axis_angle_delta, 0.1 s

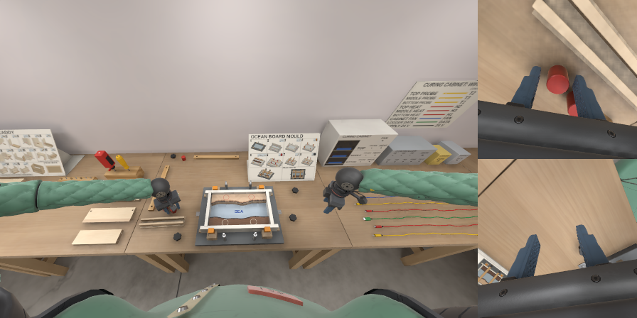R 502 -413 141, 0 0 -100, -93 36 0, 51. L 543 355 22, 0 0 -100, -52 85 0, 46. Base. Head 0 46. Camera 143 -1 831, 69 0 -72, 0 -100 0

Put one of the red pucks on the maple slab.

right position: 0.0 0.0 0.0
left position: -0.1 0.1 0.1; gripper: 0.6
base: 0.0 0.0 0.0
head: 0.1 -0.1
